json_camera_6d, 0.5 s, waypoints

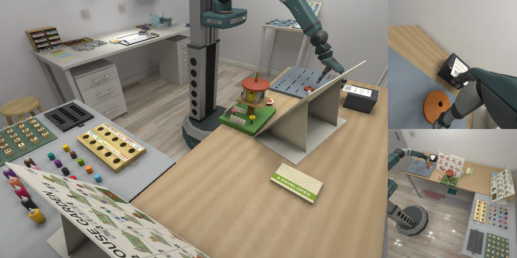R 703 -234 1063, 1 81 59, 68 42 -60, 90, tips 15 -6 125, 24 100 125, 6 98 126. Base. Camera 1357, -2 -79 -62
{"arm": {"position": [0.703, -0.234, 1.063], "rotation": [0.731, -0.410, 0.545, 0.682, 0.423, -0.597], "gripper": 0.090, "thumb": [0.015, -0.006, 0.125], "index": [0.024, 0.100, 0.125], "middle": [0.006, 0.098, 0.126]}, "base": [0.000, 0.000, 0.000]}

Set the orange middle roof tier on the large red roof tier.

{"arm": {"position": [0.703, -0.202, 1.089], "rotation": [0.730, -0.413, 0.545, 0.683, 0.424, -0.594], "gripper": 0.092, "thumb": [0.015, -0.006, 0.125], "index": [0.024, 0.100, 0.125], "middle": [0.007, 0.101, 0.125]}, "base": [0.000, 0.000, 0.000]}
